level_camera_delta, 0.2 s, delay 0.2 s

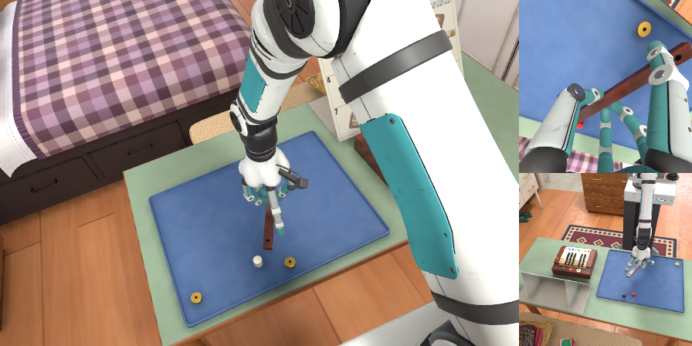R -74 724 526, -1 100 -1, -100 0 8, 18, tips 0 -19 146, 91 -30 144, 9 13 147, -9 13 146, -91 -30 144. Base. Camera 826, -10 77 63, 99 13 0

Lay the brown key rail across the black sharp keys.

R597485552500532499485t500506497i498501501m500494498r500495498l502501501 B500500500
